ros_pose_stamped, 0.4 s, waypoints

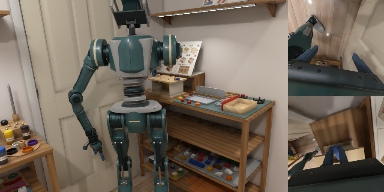R 626 -71 1022, 10 9 -99, 70 -71 0, 17. L 130 327 514, 14 -14 -98, 72 70 0, 110. Base. Camera -1325 -215 1387, 95 12 -28, 11 -99 -6
right_pose: {position: {x: 0.6256, y: -0.0714, z: 1.0221}, orientation: {x: -0.923, y: -0.379, z: -0.064, w: 0.025}}
right_gripper: {position: 0.0171}
left_pose: {position: {x: 0.1305, y: 0.3275, z: 0.5138}, orientation: {x: 0.387, y: 0.917, z: -0.038, w: 0.092}}
left_gripper: {position: 0.1100}
base: {forward: 0.0000, left: 0.0000, turn_left: 0.000}

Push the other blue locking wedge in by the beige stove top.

right_pose: {position: {x: 0.6213, y: -0.0758, z: 1.0162}, orientation: {x: -0.923, y: -0.379, z: -0.063, w: 0.025}}
right_gripper: {position: 0.0001}
base: {forward: 0.0000, left: -0.0002, turn_left: 0.000}
